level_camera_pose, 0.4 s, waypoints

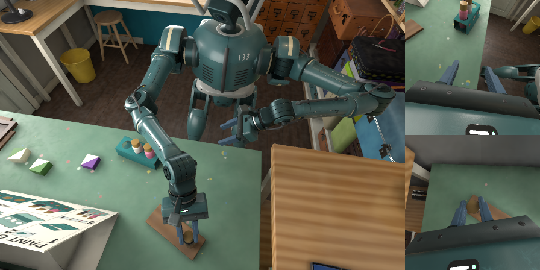R -33 618 116, 8 83 -56, -99 1 -13, 27. L 77 593 440, -74 67 10, 14 1 99, 60. Base. Camera 725, 1 81 59, 100 -1 0
R492655279508583444401501487027 L519648360426567510514501599060 B500500500

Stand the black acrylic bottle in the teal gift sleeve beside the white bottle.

R490648281508583444401501487019
